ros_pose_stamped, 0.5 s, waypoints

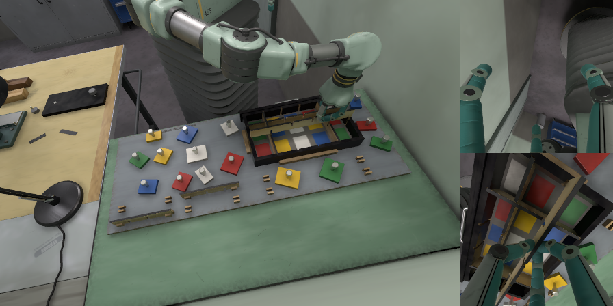R 573 -30 101, -6 -5 -100, 75 -66 -2, 0, tips 0 -11 146, 6 5 144, -4 5 146. L 264 159 353, -12 39 -92, 4 -92 -39, 142, tips 0 82 147, 71 -41 147, -71 -41 147. Base. Camera 690 -552 679, -41 33 -85, 75 65 -11
right_pose: {position: {x: 0.5730, y: -0.0297, z: 0.1011}, orientation: {x: 0.911, y: 0.411, z: -0.037, w: 0.008}}
right_gripper: {position: 0.0004}
right_thumb: {thumb_x: 0.0000, thumb_y: -0.0107, thumb_z: 0.1458}
right_index: {index_x: 0.0056, index_y: 0.0050, index_z: 0.1441}
right_middle: {middle_x: -0.0040, middle_y: 0.0050, middle_z: 0.1457}
left_pose: {position: {x: 0.2636, y: 0.1595, z: 0.3531}, orientation: {x: -0.978, y: -0.033, z: 0.052, w: 0.199}}
left_gripper: {position: 0.1421}
left_thumb: {thumb_x: 0.0000, thumb_y: 0.0820, thumb_z: 0.1466}
left_index: {index_x: 0.0711, index_y: -0.0410, index_z: 0.1465}
left_middle: {middle_x: -0.0711, middle_y: -0.0410, middle_z: 0.1465}
base: {forward: 0.0000, left: 0.0000, turn_left: 0.000}

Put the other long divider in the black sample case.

right_pose: {position: {x: 0.5737, y: -0.0297, z: 0.0516}, orientation: {x: 0.912, y: 0.408, z: -0.039, w: 0.010}}
right_gripper: {position: 0.0288}
right_thumb: {thumb_x: 0.0000, thumb_y: 0.0151, thumb_z: 0.1288}
right_index: {index_x: -0.0211, index_y: -0.0123, index_z: 0.1202}
right_middle: {middle_x: 0.0242, middle_y: -0.0140, middle_z: 0.1177}
left_pose: {position: {x: 0.2635, y: 0.1596, z: 0.3531}, orientation: {x: -0.978, y: -0.033, z: 0.052, w: 0.199}}
